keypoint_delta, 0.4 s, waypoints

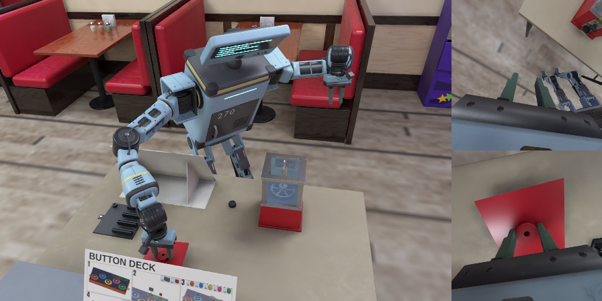R -277 1019 776, 0 100 0, -99 0 16, 43. L 464 730 1369, 1 99 -17, -99 -1 -11, 36. Base. Camera 1074, -3 58 81, 100 5 0

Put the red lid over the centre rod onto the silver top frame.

R595427593489501500509500499 L500500500 B500500500
